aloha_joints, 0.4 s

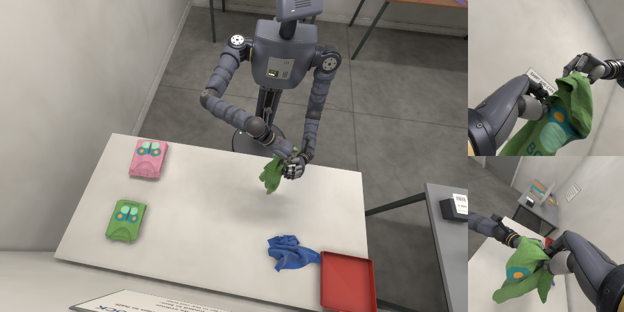R joints 85 16 -62 73 97 -71 -26, 592 54 473, 3 18 -98, 19 97 18, 2, tips 17 37 126, 21 55 127, 4 53 127, -13 47 122, -28 49 109. L joints 16 6 -10 91 135 -25 -50, 617 70 405, 37 -91 18, -72 -40 -57, 0, tips 16 -44 122, 20 -59 124, 4 -58 124, -12 -56 122, -28 -58 109. Torso joints 825. Base. Camera 1002 -98 1298, -41 -6 -91, -16 99 1
[0.276, 0.110, -0.174, 1.591, 2.354, -0.438, -0.873, 0.00, 0.016, -0.044, 0.122, 0.020, -0.059, 0.124, 0.004, -0.058, 0.124, -0.012, -0.056, 0.122, -0.028, -0.058, 0.109, 1.482, 0.281, -1.080, 1.271, 1.690, -1.235, -0.446, 0.02, 0.017, 0.037, 0.126, 0.021, 0.055, 0.127, 0.004, 0.053, 0.127, -0.013, 0.047, 0.122, -0.028, 0.049, 0.109, 0.825, 0.000, 0.000, 0.000]

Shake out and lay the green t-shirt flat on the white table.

[0.276, 0.109, -0.174, 1.590, 2.354, -0.439, -0.874, 0.00, 0.016, -0.049, 0.120, 0.021, -0.054, 0.123, 0.004, -0.057, 0.123, -0.012, -0.055, 0.122, -0.028, -0.058, 0.109, 1.485, 0.282, -1.078, 1.270, 1.692, -1.239, -0.447, 0.00, 0.017, 0.055, 0.120, 0.021, 0.043, 0.122, 0.004, 0.046, 0.124, -0.013, 0.048, 0.122, -0.028, 0.049, 0.109, 0.825, 0.000, 0.000, 0.000]
